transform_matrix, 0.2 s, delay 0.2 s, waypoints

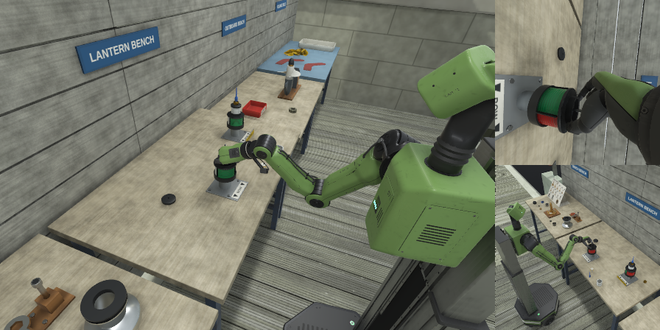R 608 -321 147, 37 -68 -63, 88 48 0, 35, tips 15 12 124, 15 79 125, 6 45 63, -10 42 56. Base. Camera 370 532 778, 14 -79 -59, -98 -21 5
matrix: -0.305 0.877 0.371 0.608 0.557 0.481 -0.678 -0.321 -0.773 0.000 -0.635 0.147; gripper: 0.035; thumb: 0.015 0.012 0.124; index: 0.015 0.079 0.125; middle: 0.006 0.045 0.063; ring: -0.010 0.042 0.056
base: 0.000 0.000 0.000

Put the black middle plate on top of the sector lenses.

matrix: -0.303 0.878 0.370 0.608 0.557 0.478 -0.679 -0.322 -0.773 0.000 -0.634 0.146; gripper: 0.040; thumb: 0.015 0.008 0.124; index: 0.015 0.083 0.126; ring: -0.010 0.041 0.057
